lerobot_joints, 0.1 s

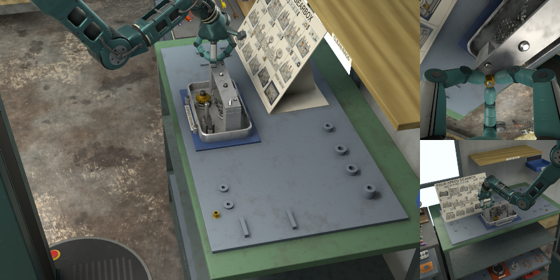R joints -28 24 86 -8 -71 -168, 530 218 993, 0 0 -100, -96 -27 0, 18, tips 0 -17 137, 15 9 136, -15 9 137. Torso joints 829. Base. Camera 258 -1169 1941, 13 73 -66, 98 -19 -1
{"j1.pos": -27.7, "j2.pos": 24.3, "j3.pos": 85.9, "j4.pos": -8.2, "j5.pos": -70.8, "j6.pos": -168.3, "grip.pos": 12, "thumb_x.pos": 0.0, "thumb_y.pos": -17.2, "thumb_z.pos": 136.7, "index_x.pos": 14.9, "index_y.pos": 8.6, "index_z.pos": 136.5, "middle_x.pos": -15.2, "middle_y.pos": 8.8, "middle_z.pos": 136.5, "t1.pos": 829.4, "forward.pos": 0.0, "left.pos": 0.0, "turn_left.pos": 0.0}

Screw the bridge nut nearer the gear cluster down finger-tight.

{"j1.pos": -27.7, "j2.pos": 24.4, "j3.pos": 85.6, "j4.pos": -8.3, "j5.pos": -70.7, "j6.pos": -168.2, "grip.pos": 12, "thumb_x.pos": 0.0, "thumb_y.pos": -17.3, "thumb_z.pos": 136.8, "index_x.pos": 14.7, "index_y.pos": 9.2, "index_z.pos": 136.4, "middle_x.pos": -15.2, "middle_y.pos": 8.9, "middle_z.pos": 136.5, "t1.pos": 829.4, "forward.pos": -0.1, "left.pos": 0.0, "turn_left.pos": 0.0}
